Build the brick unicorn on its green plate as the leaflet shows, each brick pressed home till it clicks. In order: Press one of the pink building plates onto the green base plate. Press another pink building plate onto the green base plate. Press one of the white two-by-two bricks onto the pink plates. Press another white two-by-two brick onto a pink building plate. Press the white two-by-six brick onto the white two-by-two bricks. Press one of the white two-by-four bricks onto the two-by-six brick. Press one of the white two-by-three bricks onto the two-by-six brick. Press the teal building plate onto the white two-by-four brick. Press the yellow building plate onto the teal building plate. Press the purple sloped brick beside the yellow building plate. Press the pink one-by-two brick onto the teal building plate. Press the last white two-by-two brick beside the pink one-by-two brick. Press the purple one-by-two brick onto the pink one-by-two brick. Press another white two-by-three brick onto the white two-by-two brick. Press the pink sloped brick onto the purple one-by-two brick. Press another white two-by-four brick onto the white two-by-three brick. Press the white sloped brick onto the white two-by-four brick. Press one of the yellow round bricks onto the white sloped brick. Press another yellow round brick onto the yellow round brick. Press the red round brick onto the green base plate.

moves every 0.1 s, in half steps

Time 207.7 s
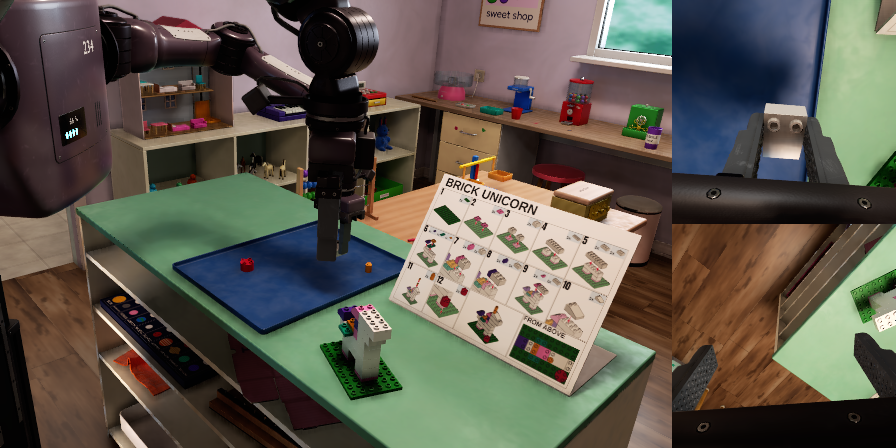C523 R504576405500600500504500600110e449493355 L510641533500600500568500427030e449542563

L513480410500464500500
L513480410500464500500
L513480410500464500500
L513480410500462500500
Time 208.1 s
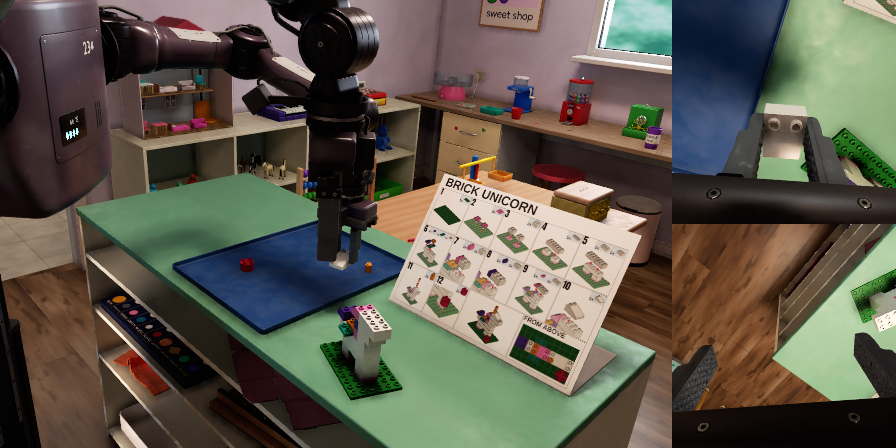C523 R504576405500600500504500600110e449493355 L514637513500600500585500448030e458542555

L513480410500462500500e549494441
L513480410500464500500e550478435
L515480409500464500500e546464430
L513480412500464500500e545466426
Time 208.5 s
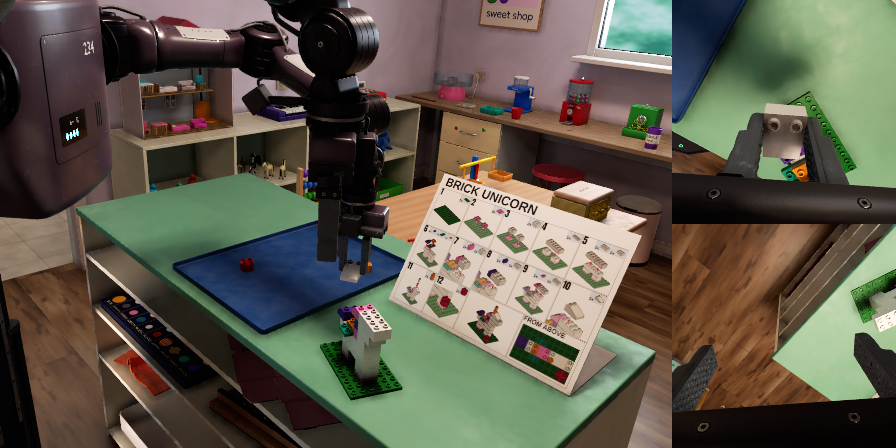C523 R504576405500600500504500600110e449493355 L517633494500600500596500474030e468538542

L513480412500464500500e539474423
L513484412500462500500e535486423
L513486412500462498500e528488420
L512490416500464498500e525492422
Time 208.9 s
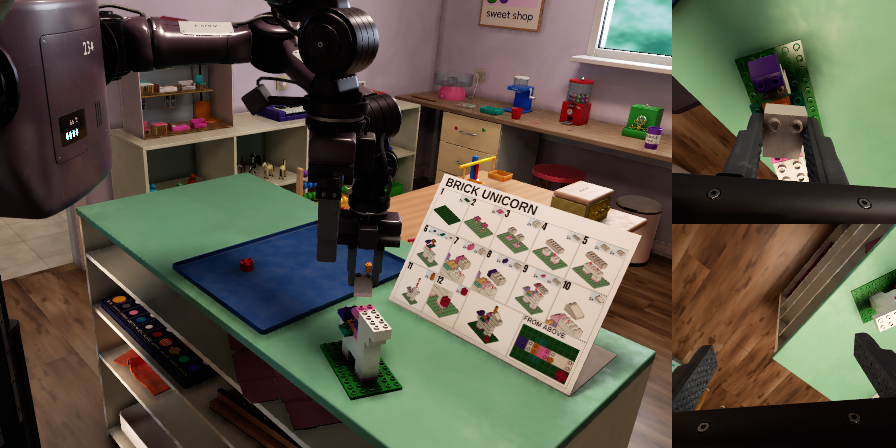C523 R504576404500600500504500600110e449493355 L520630476500600500600500498030e475533526

L511496424498464500500e519502427
L509504440498464500500e512506436
L503514461500464500500e508510451
L502512482500472500500
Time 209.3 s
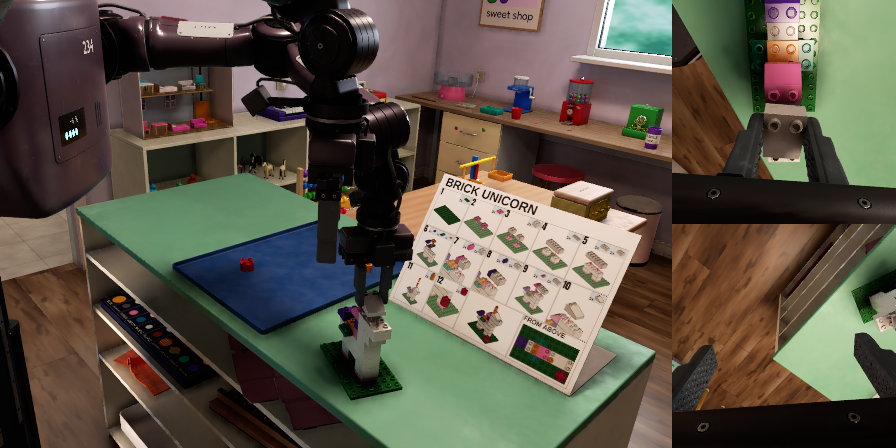C523 R504576404500600500504500600110e449493355 L523630460500600500596500529030e478534513

L499506494500486498500
hold
hold
hold
